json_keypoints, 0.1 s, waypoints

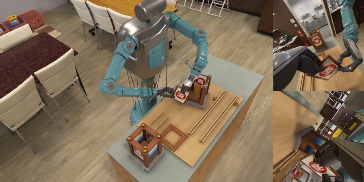R 403 -160 958, 95 24 -20, -25 97 -2, 0, tips 15 40 124, 21 54 125, 4 56 126. L 466 -139 1043, -23 -10 -97, -24 97 -5, 0, tips 15 -41 124, 21 -55 125, 4 -56 125. Base. Camera 971 -1005 2101, -52 45 -73, 73 68 -10
{"right": {"points": [289.4, -188.5, 982.1, 405.9, -169.3, 958.6, 400.9, -149.8, 958.3], "thumb": [14.9, 39.8, 123.7], "index": [20.6, 54.3, 124.8], "middle": [3.6, 55.6, 125.6]}, "left": {"points": [493.4, -126.1, 1159.2, 463.5, -128.8, 1042.5, 468.2, -148.2, 1043.5], "thumb": [14.9, -40.8, 124.0], "index": [20.5, -55.3, 125.1], "middle": [4.3, -56.0, 124.9]}, "base": [0.0, 0.0, 0.000]}

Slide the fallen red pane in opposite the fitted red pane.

{"right": {"points": [289.4, -188.3, 982.1, 405.9, -169.3, 958.3, 401.0, -149.9, 958.1], "thumb": [14.9, 38.6, 123.7], "index": [20.6, 55.4, 124.8], "middle": [3.5, 56.6, 125.6]}, "left": {"points": [493.5, -126.1, 1159.3, 463.5, -128.7, 1042.7, 468.3, -148.2, 1043.6], "thumb": [16.9, -59.1, 116.6], "index": [19.9, -43.5, 120.5], "middle": [4.5, -50.9, 122.6]}, "base": [0.0, 0.6, 0.000]}
